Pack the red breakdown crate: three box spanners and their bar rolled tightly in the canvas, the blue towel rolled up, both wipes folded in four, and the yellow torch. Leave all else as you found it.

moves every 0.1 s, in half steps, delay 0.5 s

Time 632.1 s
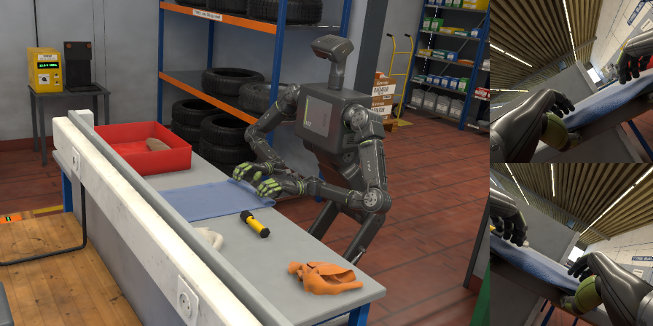C521 R517704717443559443449420468040t516521624i521574625m504577625r487573622l473575609e530683823 L537703684424559473551580532042t515480624i521424625m504422625r488423622l473422609e640684652

R504498502502500499500t500504499i500497500l500497500 L503498503500500497500t500496500i500504500m500505500r500504500
R503498503502500496500t500505499i500497500m500497500r500497500l500497500 L503500503502500496500i500505500m500505500r500505500l500505500e495498497
R501500502502500496500i500497500r500497500l500497500 L503500500502500496500t500496500i500505500m500505500r500504500l500504500
R503500500502500496500t500504500i500497500m500497500 L503500500502500496500t500496500i500505500m500505500r500505500l500505500
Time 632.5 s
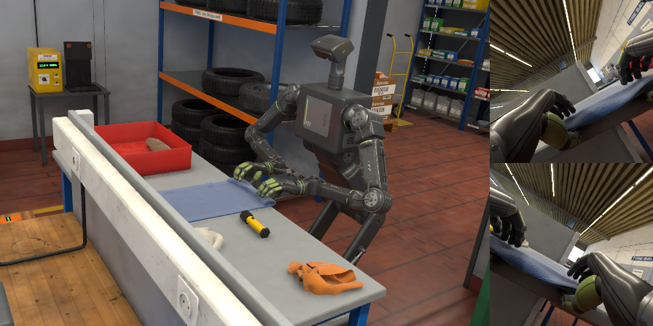C521 R517704718443559443449420468034t516524624i521572625m504573625r487570622l472572609e531683824 L538703685424559473551580532034t515477624i521429625m504428625r488429622l473427609e640684652

R503500500503500495500t500505499i500497499m500497500r500498500l500498500 L501498502502500496500t500496500i500505500m500505500r500505500l500504500
Rt500506499i500496499m500497500r500498500l500498500 L501500502505500496500t500496500i500505500m500505500r500505500l500505500
R503498503503500497500t500507498i500495499m500497499r500497500l500497500 L501500502505500496500t499496500i500505500m500505500r500505500l500504500
R503500503503500495500t500503500i500498500m500498500 L504500502502500496500t499496500i500505500m500506500r500505500l500505500
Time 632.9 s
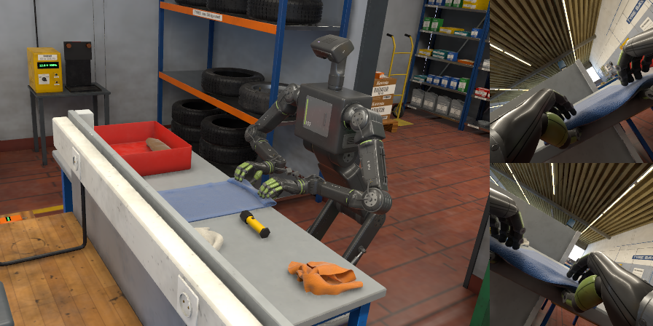C521 R518704718444560443448421467027t516528623i521568625m504570625r487567622l472569609e531683824 L538703685425560473552579533026t515474624i521434625m504433625r488433622l472431609e640684652

Rt500503500i500498500m500498500r500498500l500498500 L504500502502500496500t500495500i500506500m500506500r500505500l500505500
R501496502505500491500t500503500i500497500m500498500r500498500l500498500 L503496500507500489500t500495500i500506500m500506500r500506500l500505500
R500488500514500479500t500506498i500496499m500497499r500497500l500498500e483492495 L499488498514500479500t500494500i500508499m500507499r500506499l500505500
R499482498519500472500t500507498i500495499m500496499l500498500e476488489 L497484497517500473500t500493499i500509498m500508498r500507499l500505500
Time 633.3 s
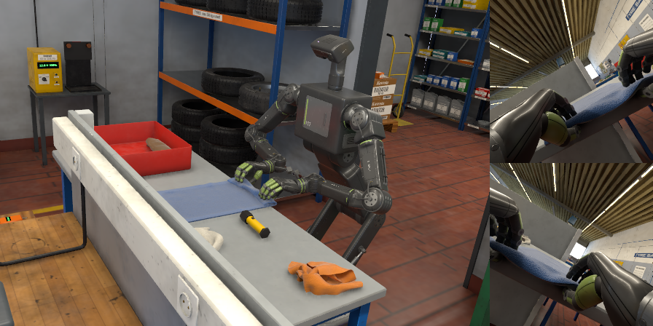C521 R518704718446563445446423465017t516533623i521564624m504566625r487564622l472566609e531683824 L539703685427564475554576535015t516469624i521440626m504440626r488440622l472438609e640683651

R496482498519500472500t500507498i500494499r500497500l500498500 L497484497517500470500t500496499i500509498m500509498r500507499l500505500
R495484497519500472500m500497500 L495484497519500469500t500491498i499506498m500504498r500506500l501505500
R493486495520500471500t501507498m500497500l500498500 L495486497519500469500t501483495i498509497m501505497
R493486495519500469500t501509497i499494498m500496499r500498500l500498500 L495488497520500471500t502475492i498511495m501506496e461486483
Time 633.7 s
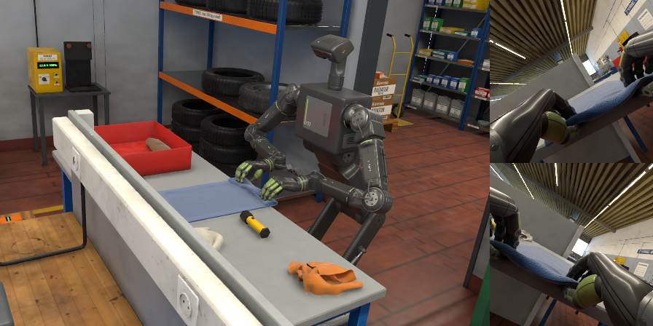C521 R518704719449567446442427464012t516536622i521562624m504565625r487562622l472563609e530682825 L539703686430567476558573537010t515467625i521443627m504443627r487443622l472443609e640683651

R493488495519500469500i499493498m500496499l500498500 L492488496520500471500t502475491i499513495e458484483
R492490494519500469500t501510497m500496499r500498500 L491488495517500470500e456484487
R492490494520500471500 L491490495517500470500t502476492e457484488
R489490493520500471500t501511496i500493498r500499500l500499500 L491492495519500469500
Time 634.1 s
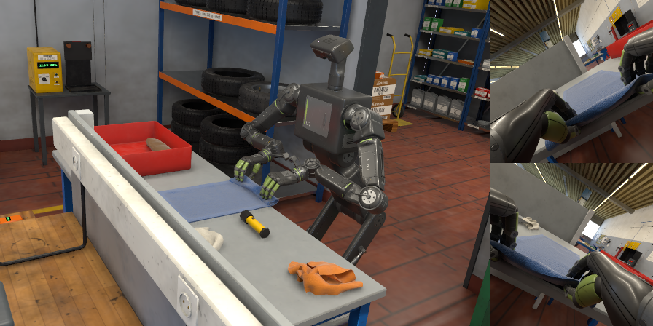C521 R518701718467585458427449454008t516538622i521560625m504562624r487559622l472561609e525680822 L539700685449585488573550546007t515469626i522447626m503448627r487451622l472450609e636681648

R489492493517498470500t501512496i500492498m500496499r500498500l500498500e472478471 L489492493519500469500
R489494493517498470500e473476470 L488492492519500469500
R488494492520500471500 L488494492520500471500
R487494490520500471500i500492497m500496499l500499500 L488496492520500471500
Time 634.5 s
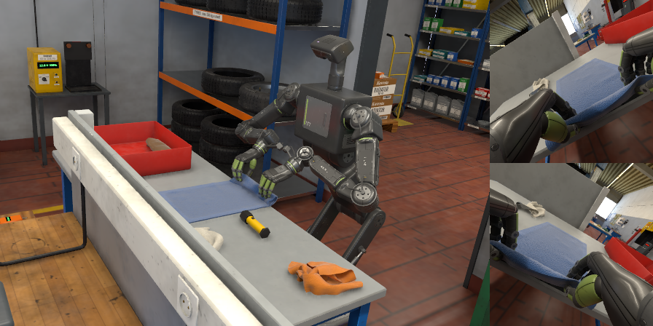C521 R517699718485594470419471449006t516538622i521559625m504560624r487557622l472559609e519677816 L538698685466594499580530552005t515467625i522447626m504448626r487452622l473451609e627678645

R487496490519500469500t501513495r500499500 L485496491519500472500
R487498490519500469500 L484496490517500470500
R484498490519500472500t501514495 L484498490517500470500
R483500488517500473500 L481500490517502473500
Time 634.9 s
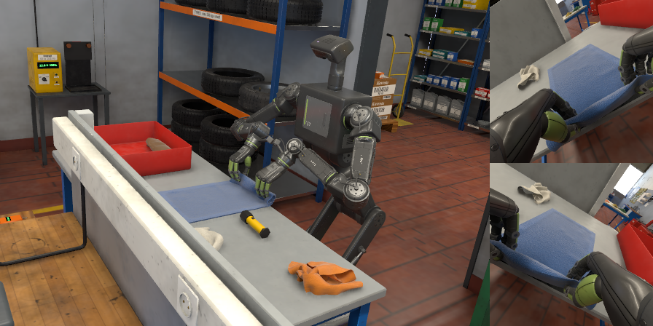C521 R515698716509598485416500446006t516538623i521558625m504559624r487555622l472557609e513673809 L536697683491599515584499554005t515467626i523447626m504448626r487452622l473451609e618674643

R483502488515500475500 L481502490515502475500
R483502488514500479500l500499500 L484502490515500477500
R484504490513500481500r500499500 L484502490513500481500
R487504490510500484500 L487504490509500485500
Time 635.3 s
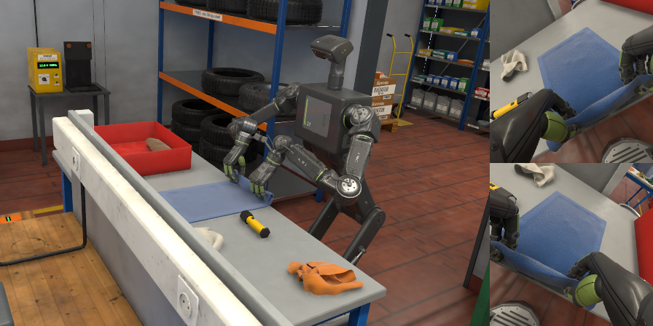C521 R512698714532595500419527448006t516537623i521557625m504558625r487554622l472556609e509670801 L533697681513595529581473552005t515467626i523447626m504448626r487452622l473451609e609671643

R488504492507500489500 L487506490507500489500
R491502495503500495500 L491504495503500495500
hold
Ri499492498
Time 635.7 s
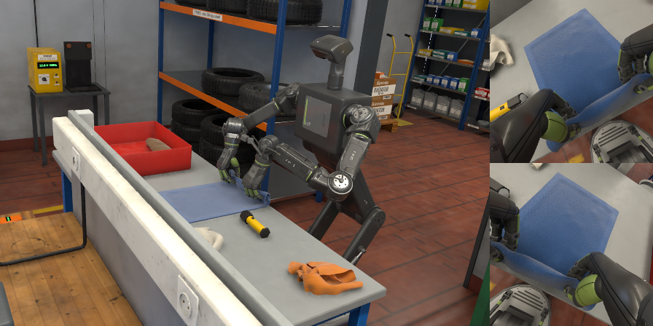C521 R508698712548587510426547453005t516537623i521557625m504558625r487554622l472556609e507668793 L529697679530587540574452547005t515467626i523447626m504448626r487452622l473451609e601669645

hold
R501500502m500496499
Rt501515495
hold
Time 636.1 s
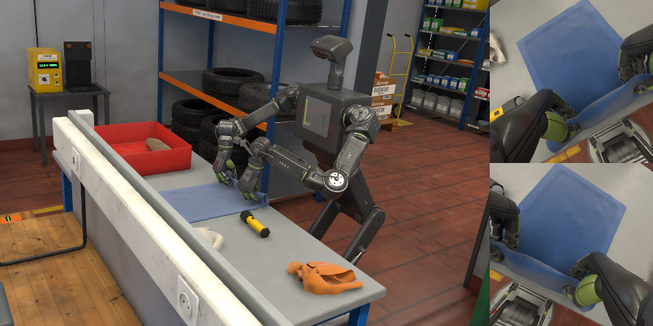C521 R506699710555582514429555455005t516537623i521557625m504558625r487554622l472555609e506666788 L527698678536582544571445545005t515467626i523447626m504448626r487452622l473451609e597667646

R501500502i499492497m501496499r500499499l500499500
Ri499491497
Rr500498500
Rt502516494i500491497m500495498
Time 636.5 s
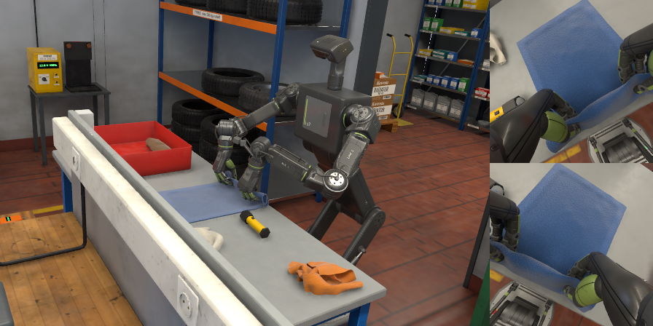C521 R506699710555583514429555455005t515537623i521557625m504558625r487554622l472555609e506666788 L527698678536583543571446545005t515467626i523447626m504448626r487452622l473451609e597667646

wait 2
R497500500 L499500498
R492500496498500501500 L493502495
R491502492 L489502493498500501500
R491502492500500503500l501499500 L488502492
R492500494497500505500t501514495i500492497m500496498r501500499l501500500 L492500494497500505500t502479493i497510496m500505497r500499499l499499500
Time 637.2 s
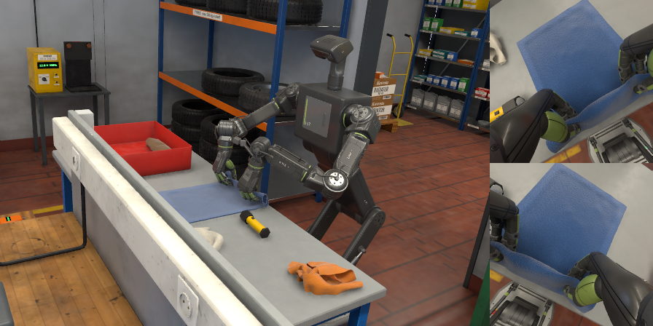C521 R506700711555583514429555455005t515537624i521557625m504557625r487552622l472554609e507666788 L527698678536583543571446545005t515467626i523447626m504448626r487452622l473451609e597667646

R495496497493500511500t500506498i500497498m500499499r500504500l500504500 L496498498495500509500t501486496i498504498m500501499r500496499l499495500
R498496501492500512500t500498500i500502500m500502500r500507500l500506500 L500496500493500511500t500497498i499492500m500493499r500491500l499490501
R500496500492500512500t499496501i500502500m500503500r500508500l499508500 L500496500492500512500t500495499i500498499m500497500r501493500l500491500
R499496498492500512500t499492501i500505500m500505500r500508500l500507500 L499496498491500515500t500503499i499489499m500490499r501489500l500491500
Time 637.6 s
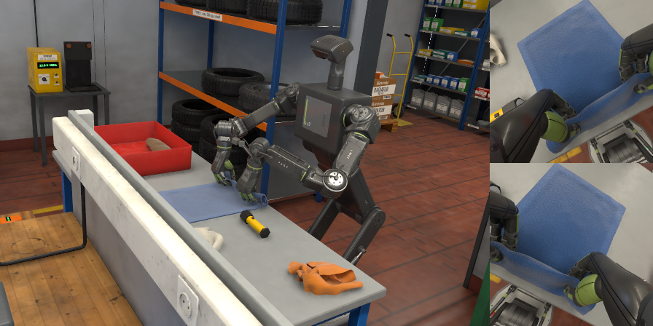C521 R504700710554583514429554455005t515537624i521557625m504557625r487552622l472554609e506666787 L526699677536583543571446545005t515467626i523447626m504448626r487452622l473451609e596667646

R499496498493500513500i500504500m501503500r500504500 L499498498491498515500t500500499i499497498m500496499r500496500l501496500
R499498498491500515500t500493500i500505500m500505500r500505500l500506500 L499498498491498515500t500508499i499491498m501489499r500491500l500493500
R499498498490500516500t500498500i500502500m500502500r500502500l500503500 L498496501491500515500t500504499i500498499m500497500r500497500
R500496500490500516500t500497500i500504500m500504500r500505500l500505500 L498496501490500516500t500507500i500495500m500495500r500493500l500492500
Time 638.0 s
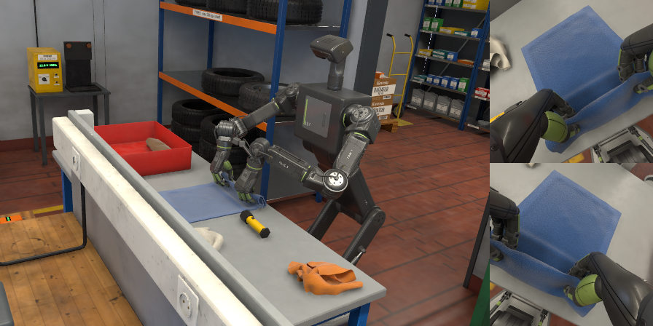C521 R503700708549587510426548453007t516537624i521559625m504559625r487556622l472557609e507667789 L523699675531586540574452547007t515466625i521444627m504445626r487448622l472447609e597667646

R498496501490500516500t500499500i500502500m500502500r500503500 L499498498488500517500t500505501i500497501m500497501r500494500l500493500
R497498500488500517500t500496500i500505500m500505500r500505500l500505500 L499498498488500517500t500505501i500496501m500496501r500494500l500494500e518500490
R499498498488500517500t500498500i500501500m500502500r500502500l500502500e502502522 L500498500490500519500m500497500r500496500l500496500
R500498500488500517500t500494500i500505500m500505500r500505500l500505500 L500496500490500519500t500504500i500496500m500496500r500496500l500496500
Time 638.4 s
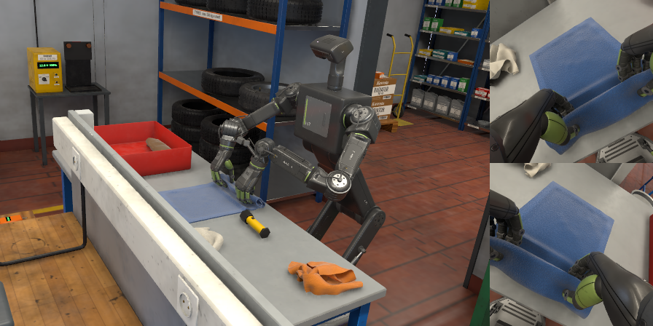C521 R502700708540592505422537450019t515529625i521564625m504563625r487563622l472565609e507667791 L522699675521592534578463550016t515467624i521437625m504437625r487439622l472438610e600669645

R500498500488500517500 L500498500490500516500
R500498500492500512500 L500498500493500511500i500498500
L500500500497500505500
hold
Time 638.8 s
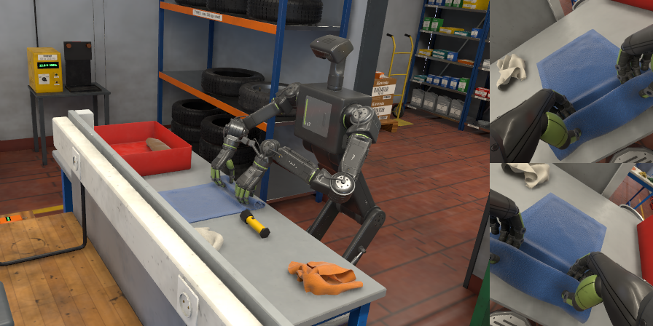C521 R500700707528596497418523448025t515527624i521567625m504567625r487568622l472570609e508669795 L521699674509596526582478553029t515475624i521431625m504431625r487431622l472429609e604669644

L503498500
hold
hold
hold
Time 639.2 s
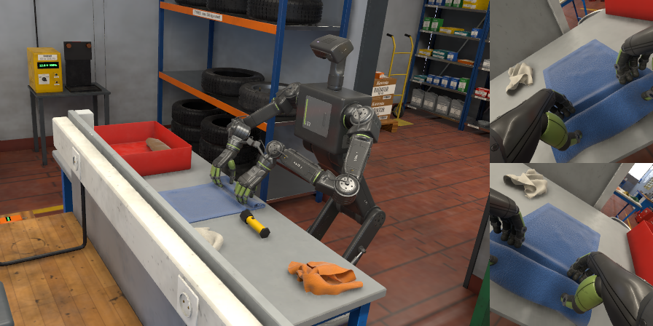C521 R500700707517598490416509446035t515522624i521572625m504572625r487572622l472574609e509670799 L520699674498598520584491554036t514478624i521428625m504428625r487427622l472426609e608670643

R503496500
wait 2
R504498502493500513500 L505498503493500511500
R505498503486500524500i500501500m500501500r500501500l500501500 L507498505486500521500l500499500
R508498506483500527500 L509500505483500527500
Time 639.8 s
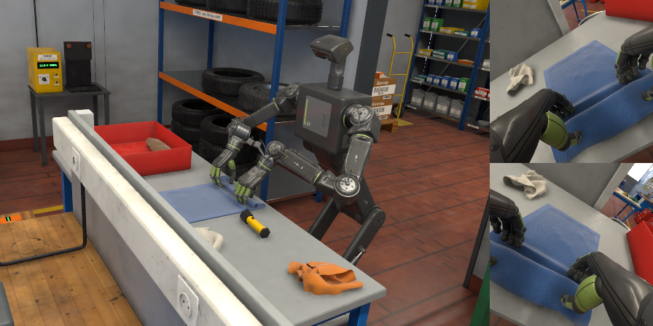C521 R500700707517598490416509446036t515521624i521572625m504572625r487573622l472574609e509670799 L520699674497598519584492554036t514479624i521428625m504428625r487427622l472426609e608671643

R508500506482502525500 L508498504483500527500
R507502505482500525500t501500500 L505500503483500527500
R505500503483500527500 L505500503483500527500t501501500i500499500m500499500r500499500
R505502503483500527500t501499500 L505502503483500527500
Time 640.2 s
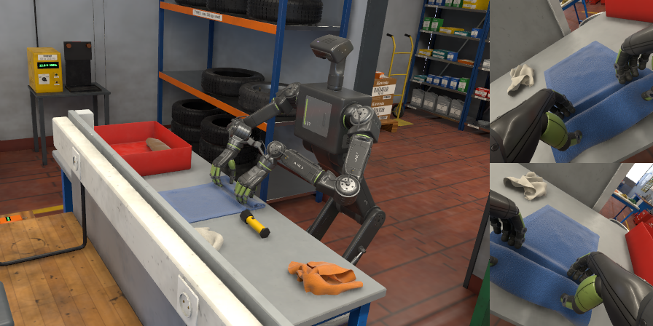C521 R499700706513598488416504446036t514521624i521572625m504572625r487573622l472574609e509670800 L520699674494598517584495554036t514479624i521428625m504428625r487427622l472425609e609671643

R507504502485500525500t500499500 L507502505485500525500t501501500
R515504509490500516500e514510517 L515502509491500515500
R521504514 L521502514t500502500
R524504517t500496501 L525502515
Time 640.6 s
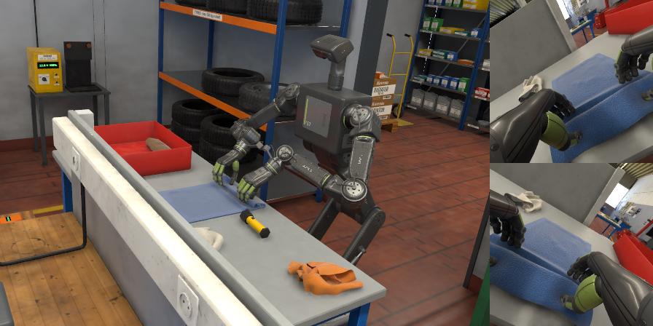C521 R500700707496597476417484447037t515521624i521573625m504573625r487574622l472575609e513674807 L521699674477597506583516553036t514479624i521428625m504428625r487427622l472425609e616675644

R527504517t499494501 L527502517500500500500t499504501e514502501
R528504519t499493501 L528502516t499505501e514502501
R528504519t499492501 L530502517e513504503
R528504519t499491501 L528502519t499506501e514504504
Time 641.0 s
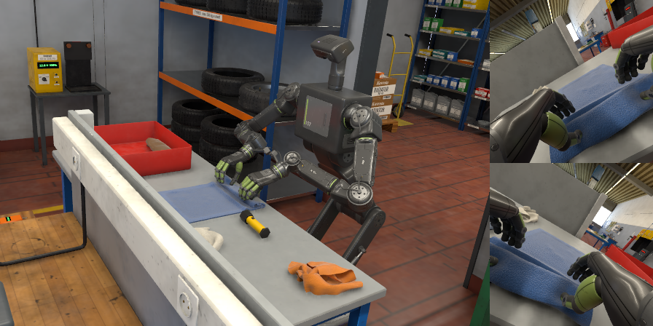C521 R501699707478591465422462450035t515522624i521573625m504573625r487574622l472575609e517677811 L522698675460591495578537550037t515478624i521427625m504427625r487426622l472425609e623678646

R525502518t498491501 L525500515e511504504
R519486513505502493500t498491501 L519484510503498495500e496498498
R513472510508500491500t498489500i500502500m500503500r500502500l500503500 L513472507505500491500t500508500i500498500m500498500r500498500l500497500
R515472509505500493500t499490500 L515470509504500492500
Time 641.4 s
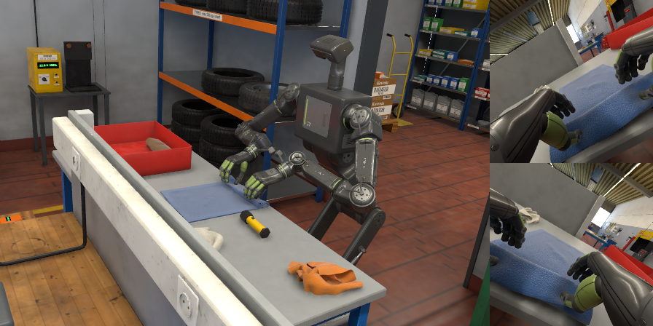C521 R506699710477591464422461450033t516525624i521573625m504573625r487574622l472575609e519678814 L527699678458591494578539549036t515477624i521427625m504427625r487426622l472425609e626679646

R520480512t500496500i500505500m500505500r500505500l500505500 L521480514i500495500m500495500r500495500l501495500
R525490515500500503500t501501500 L524490517498500501500t500500499
R527498517496500508500t501501500i500506500m500505500r500506500l500505500 L527496517495500507500t500501500i500495500m500495500r500494500l500495500
R523504515493500511500 L524504514493500511500
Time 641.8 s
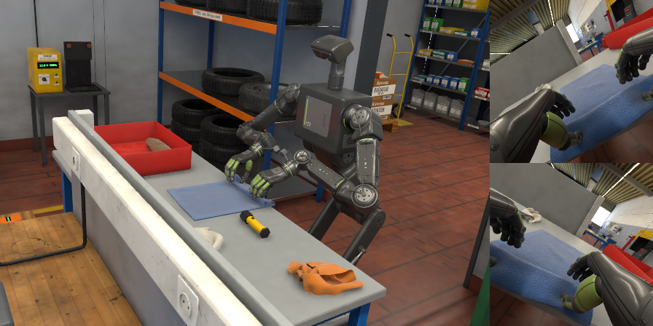C521 R512698714479591465421463450038t515520625i521573625m504573625r487574622l472575609e520679815 L533697681460591495578537550039t515480625i521427625m504427625r487426622l472425609e628680646

R519508513492500512500t501497500i500505500m500505500r500505500l500505500 L520510512493500513500t500504500i500495500m500495500r500495500l500495500
R516512510491500515500t500497500 L515512509491500515500
R512514506488500517500t500495500i500505500m500505500r500505500l500504500 L512514508488500517500t500505500i500495500m500495500r500496500l500496500
R507516505487500519500t500496500m500504500l501501500e518504522 L507516505490500519500t500504500i500496500m500496500r500496500l501498500
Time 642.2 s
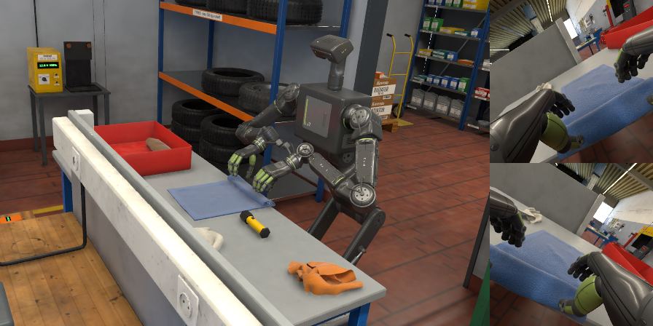C521 R516694716481592467421466450050t514512625i521577625m504578625r487578622l472580609e520678815 L536693684462593496579534551049t515486625i521422625m504422626r487422622l473420609e627679647

R505518503488500520500t500495500i500505500m500505500r500505500l500504500e516502520 L505516503488500520500t500505500i500495500m500495500r500495500l500496499
R504516502490500519500t500496500i500504500m500504500r500504500l501502500 L505516503487500519500t500505500i500496500m500496500r500495500
R504516502488500517500t500494500i500505500m500505500r500505500l500503499 L503518503487500519500t500505500i500495500m500495500r500495500l500495499
R501516502487500519500i500504500m500504500r501504500l500504498 L500516500490500519500t500505500i500496500m500496500r500496500l500496499
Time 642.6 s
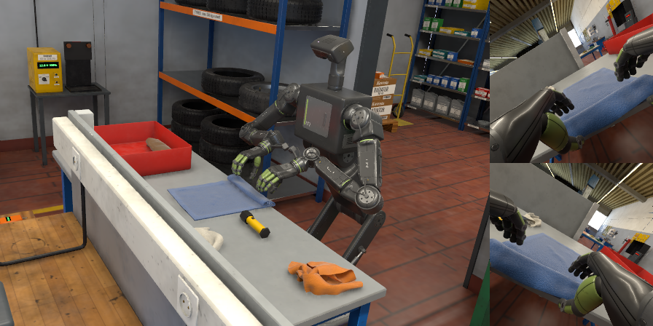C521 R519695719474589463424457452055t515512625i521582625m504582625r487583622l472585609e525681820 L540694686455589492576543549055t515488624i521418625m504418626r487417622l472415610e633682649

R499514498487500519500t500499500i500501500m500501500r501501500l500502499 L497514500490500519500t500501500i500499500m500499500r500499500l500499500e508502504
R493512495488500517500 L493512495488500517500r500501500
R488510492490500516500t500504500i499496500m500496500r500496500l499501500 L488510492490500516500t500496500i500504500m500504500r500504500l500503501
R483508488490500516500t500507500m500498500 L483510488490500516500t500492500m500502499
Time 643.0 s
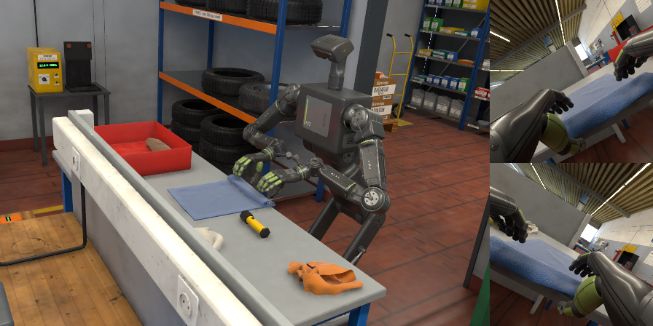C521 R520699719460580454432441457067t515506625i521588625m504588625r487588622l472590609e529682824 L541698687442580483568559543067t515494624i521412625m504412626r487411622l473410609e640683651

R481506487491500515500t500502500m500498500 L480506488491500515500t500497500m500502500
R487504493495500509500t500508500i500496500m500497500 L487502493495500509500t500491500i500505500m500503500
R496500498t500499500i501500500m500499500 Lt500502500i501500500m500501500
Rt500498500i500501500 Li500499500
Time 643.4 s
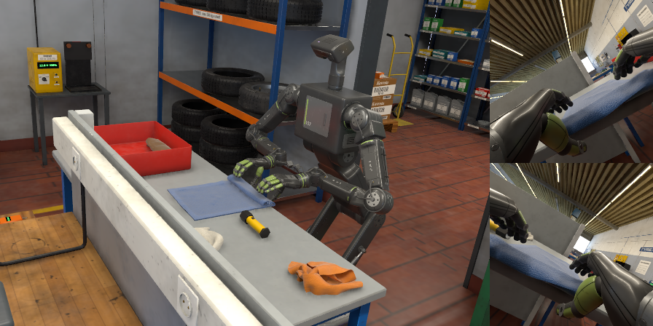C521 R519702719450569447441428463073t515503625i521591625m504591625r488591622l473589609e532683826 L540701686431569477559571537073t515497624i521409625m504409626r487409622l472408608e642684652

Ri500502500 Lm500499500
hold
hold
L499500498
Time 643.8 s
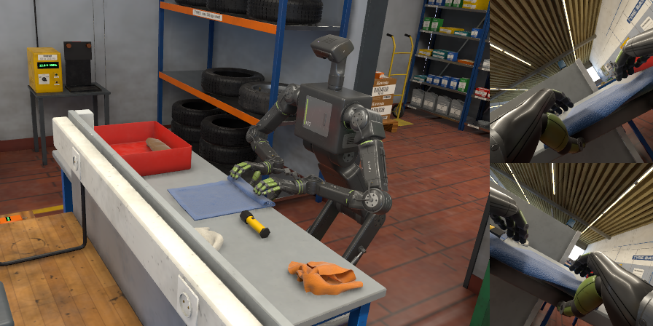C521 R515704716444560443449421467065t515508625i521587626m504588625r488588622l472590609e533684824 L536703684425560473551579533064t515491625i521413625m504412625r487412622l473410609e641685653

R499500498
hold
R500498500
hold
Rt500501500
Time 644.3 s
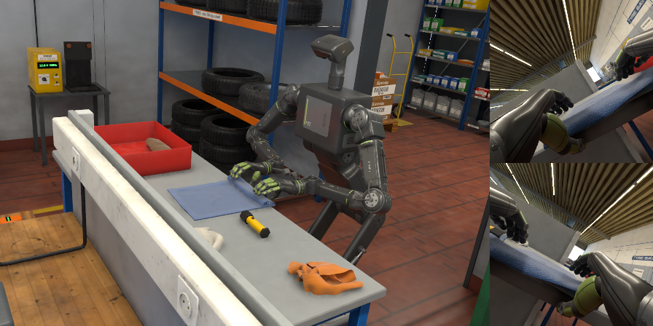C521 R515704716443560443449421467066t515506625i521587626m504587625r488588622l472590609e533684824 L536703684425560473551579533066t515494624i521412625m504413625r487412622l473410609e641685653

Rt500502500i500499500m500499500r500494500l500494500 Lt500498500i500501500m500501500r500503500l500502500
R501498502t500507500i500496500m500498500 L503498500t501492500i500504500m500502500
R503498503 L504498502t500495500i500505500m500505500r500505500l500504500
R504498502t500507500m500497500r500498500l500498500 L504498502t500500499i501500500m500501500
R504498502t500507500i500497500m500497500r500497500l500498500 L504498502t500496500i500503500m500503500r500505500l500505500
Ri500497500m500496500r500497500l500497500 L504498502t500489499i500506499m500504499
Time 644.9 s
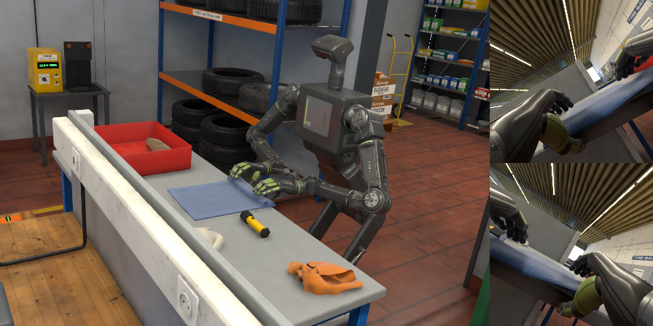C521 R515704716444560443449421467067t515506625i521587626m504587625r488588622l472590609e532684824 L536703684425560473551579533066t515494624i521412625m504413625r487412622l473410609e641685653

R501496502t500506500i500496500m500496500r500496500l500496500 Lt500496500i500504500m500505500r500504500l500504500
R503496500t500506499i500496499m500496499r500496500l500496500 L503496503t500498500i500505500m500505500r500503500l500503500
R504498502t500506499i500496499m500496499r500496500l500496500 Lt500502500i500505500m500504500r500505500l500505500
R504498502t500506499i500496500m500496500r500496500l500496500 L504498502i500505500m500505500
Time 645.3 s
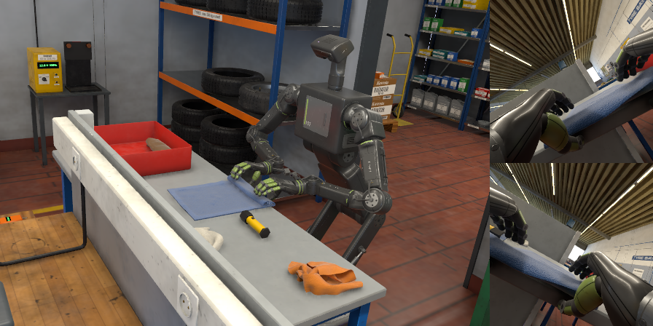C521 R515704717444560443449421467059t515510625i521584626m504585625r488582622l472584609e533684824 L536703684425560473551579533058t515489624i521416626m504416625r487417622l473415609e641685653

Rt500505499i500496500m500496500r500496499l500497500 Lt500501500i500505500m500505500r500505500l500505500
R501496502t500505500m500497500r500496499l500497500 L504498502i500504500m500504500r500504500
R503498503502500499500t500505500i500497500m500497500r500496500l500497500 L504498502502500499500i500505500m500505500r500506500l500505500
R504500502t500505500i500497500m500497500l500497500 Li500505500m500505500l500504500
